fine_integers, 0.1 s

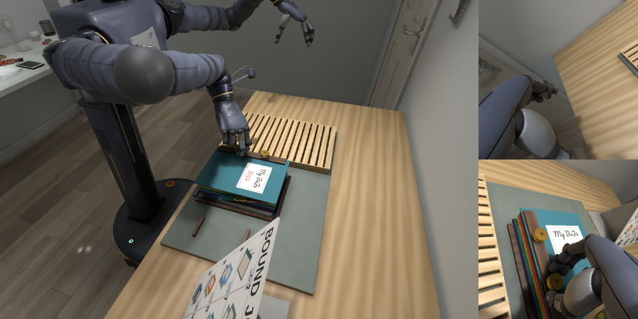R 445 -139 96, 0 0 -100, 69 -73 0, 27, tips 11 25 124, 24 65 124, 4 69 126, -10 42 57, -22 41 52. L 514 325 249, 0 0 -100, -100 0 0, 96, tips 15 12 123, 21 -106 124, 4 -106 125, -12 -107 122, -28 -104 102. Base. Camera 634 -723 578, -23 72 -65, 96 29 -2
44541,-13948,9599,-29164,-11641,-50,2699,1149,2532,12373,2422,6521,12442,425,6942,12553,-996,4199,5711,-2209,4123,5192,51365,32521,24910,22212,-22204,4,9600,1511,1204,12307,2108,-10568,12423,401,-10621,12530,-1250,-10690,12154,-2809,-10439,10221,0,0,0

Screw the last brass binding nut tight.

44554,-13940,9586,-28219,-13770,-45,3557,1449,2232,12473,2322,7221,12542,549,7174,12551,-996,4099,6311,-2209,4023,5592,51369,32499,24915,22215,-22207,-2,9600,1511,1204,12307,2108,-10568,12423,401,-10621,12530,-1250,-10690,12154,-2809,-10439,10221,1,2,4
